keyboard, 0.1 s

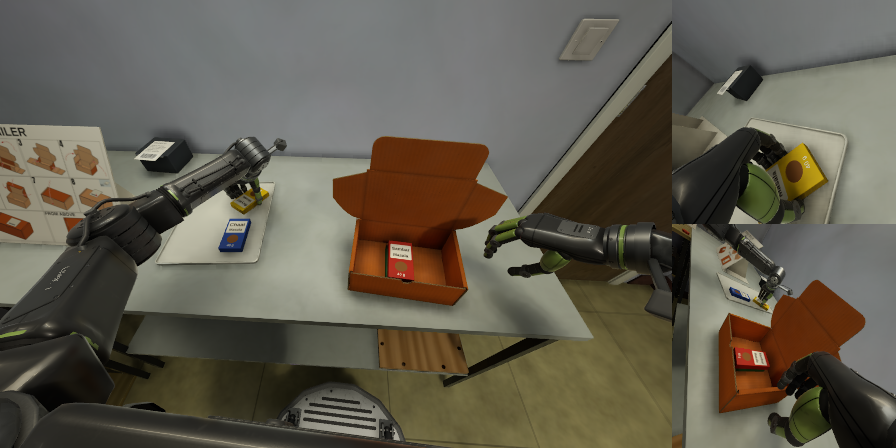R 308 379 243, -16 97 17, -67 -23 70, 32, tips 15 23 124, 21 71 126, 4 70 125, -12 71 121, -27 73 109. L -266 508 561, 0 100 0, 79 0 -61, 55, tips 16 -12 124, 21 -81 126, 4 -81 126, -12 -80 122, -27 -78 109. Base. Head 6 49. Camera 1349, 0 75 66, 100 0 0

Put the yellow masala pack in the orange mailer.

L> x16 index 0 2 -1 little 0 1 0
